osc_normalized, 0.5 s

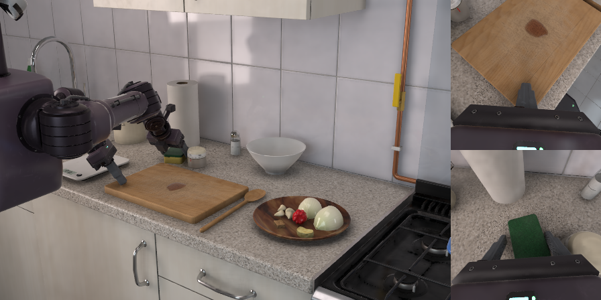R 732 110 26, 62 17 -77, 26 -96 0, 82. L 436 50 37, 31 -42 -86, -80 -60 0, 0. Camera -578 -1154 668, 74 59 -33, 62 -79 -2

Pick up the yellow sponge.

[0.003, 0.000, 0.000, 0.000, 0.000, 0.000, 0.22, 0.000, 0.000, 0.000, 0.000, 0.000, 0.000, 1.00]
